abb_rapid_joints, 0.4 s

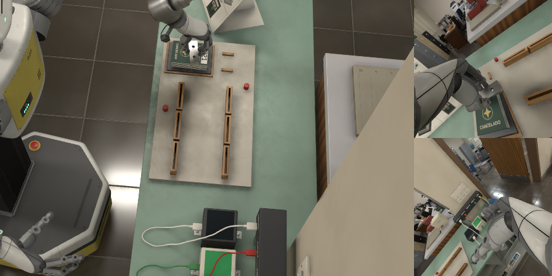R joints -8 59 65 125 -88 88 -92, 387 -429 374, 53 76 -37, 73 -64 -26, 104, tips 9 -10 133, 25 112 135, 7 113 135, -11 113 131. L joints 111 84 -123 122 -122 52 -91, 536 347 117, -1 0 -100, -96 -28 1, 25, tips 14 -26 134, 25 -67 136, 6 -67 136, -11 -46 60. Torso joints 704. Base. Camera 719 -833 1799, -4 46 -89, 97 22 7
T_ROB_R: MoveAbsJ [-7.6,59.2,64.9,125.1,-87.6,88.2,-92.2], vmax, fine, tool0;
T_ROB_R: g_MoveTo 103.7;
T_ROB_R: Set_thumb [8.8,-10.0,133.1];
T_ROB_R: Set_index [24.9,112.2,134.9];
T_ROB_R: Set_middle [6.5,112.7,135.3];
T_ROB_R: Set_ring [-11.4,113.1,131.3];
T_ROB_L: MoveAbsJ [111.2,84.4,-123.2,122.0,-121.5,52.0,-91.3], vmax, fine, tool0;
T_ROB_L: g_MoveTo 25.1;
T_ROB_L: Set_thumb [14.5,-25.8,134.2];
T_ROB_L: Set_index [25.3,-67.3,135.7];
T_ROB_L: Set_middle [6.3,-66.9,135.7];
T_ROB_L: Set_ring [-11.0,-46.2,60.1];
Set_torso [704.0];
Set_base [0.0,0.0,0.0];

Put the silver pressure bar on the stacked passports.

T_ROB_R: MoveAbsJ [-7.6,59.3,64.7,125.1,-87.8,88.2,-92.1], vmax, fine, tool0;
T_ROB_L: MoveAbsJ [104.9,91.4,-121.6,120.2,-122.9,43.6,-104.5], vmax, fine, tool0;
T_ROB_L: g_MoveTo 10.6;
T_ROB_L: Set_thumb [14.5,-42.8,130.2];
T_ROB_L: Set_index [24.6,-59.1,133.0];
T_ROB_L: Set_middle [6.0,-58.5,132.5];
T_ROB_L: Set_ring [-11.0,-45.3,60.7];
Set_base [-0.1,0.0,0.0];
